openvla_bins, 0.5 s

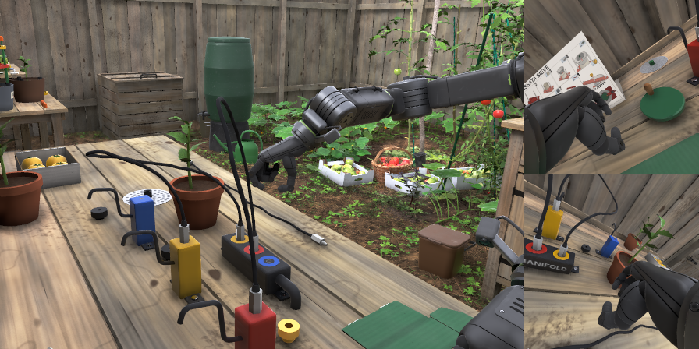R 16 35 898, -15 98 17, -99 -14 -6, 14, tips 14 20 91, 14 58 91, 6 36 62, -8 34 56, -18 33 50. L 166 198 386, -27 93 24, 73 4 68, 14, tips 14 -21 90, 14 -58 92, 5 -36 62, -8 -34 56, -18 -33 49. Base. Camera 391, 2 -95 -31

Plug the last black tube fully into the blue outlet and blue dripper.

128 127 134 134 124 126 45 128 128 128 128 128 128 128 128 128 128 128 128 128 128 128 130 130 126 124 131 125 45 128 128 128 128 128 128 128 128 128 128 128 128 128 128 128 128 128 128
